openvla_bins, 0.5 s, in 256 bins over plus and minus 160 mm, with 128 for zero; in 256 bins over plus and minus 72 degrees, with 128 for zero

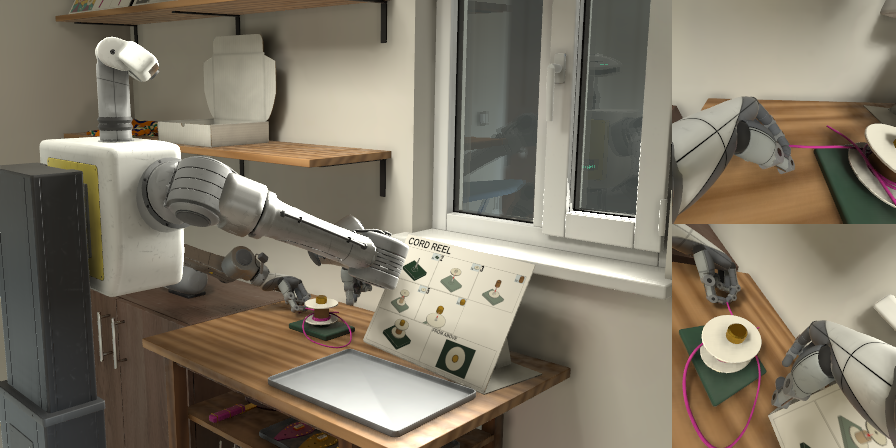R 45 206 2020, 1 98 18, 29 -18 94, 9, tips 17 33 122, 18 69 124, 7 47 80, -11 44 71. L -90 247 2204, 52 80 -29, -64 15 -76, 0, tips 19 -45 122, 20 -56 124, 7 -49 68, -11 -47 60. Base. Camera 673, -1 -98 -19

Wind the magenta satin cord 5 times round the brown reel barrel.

126 121 173 127 92 121 21 128 128 128 128 128 128 128 128 128 128 128 128 128 128 128 128 128 128 0 128 128 128 128 128 128 128 128 128 128 128 128 128 128 128
